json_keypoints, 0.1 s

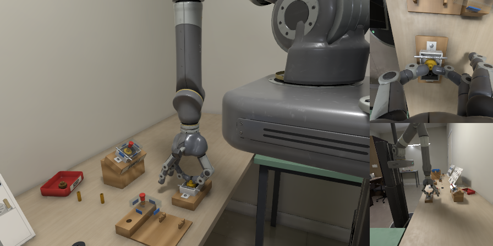R 413 -127 62, 0 2 -100, 99 13 0, 6, tips 0 -18 158, 30 96 176, 0 12 161, -30 96 176. Base. Camera -21 499 512, 55 -77 -31, -82 -57 -3
{"arm": {"points": [413.2, -129.5, 182.1, 399.9, -129.2, 62.1, 426.1, -125.7, 62.1], "thumb": [0.0, -17.5, 158.0], "index": [30.3, 95.7, 175.9], "middle": [0.0, 12.2, 160.5], "ring": [-30.3, 95.7, 175.9]}, "base": [0.0, 0.0, 0.000]}

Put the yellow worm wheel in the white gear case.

{"arm": {"points": [413.2, -129.5, 180.8, 398.0, -129.5, 60.8, 428.0, -125.5, 60.8], "thumb": [0.0, -20.1, 158.0], "index": [30.3, 96.3, 175.7], "middle": [0.0, 14.6, 160.5], "ring": [-30.3, 96.3, 175.7]}}
